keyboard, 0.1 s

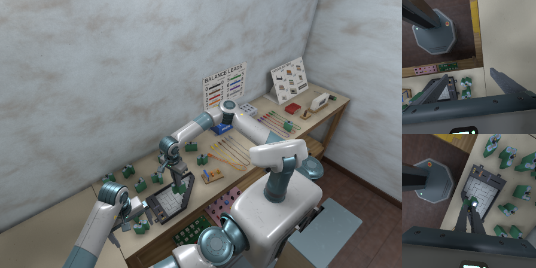R -160 907 658, 1 100 0, -80 1 59, 11. L -298 837 380, 0 100 0, -80 0 -60, 128. Base. Camera 1093, -3 66 75, 100 5 0

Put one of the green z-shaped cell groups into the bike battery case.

R> a2 f4 s2 x11
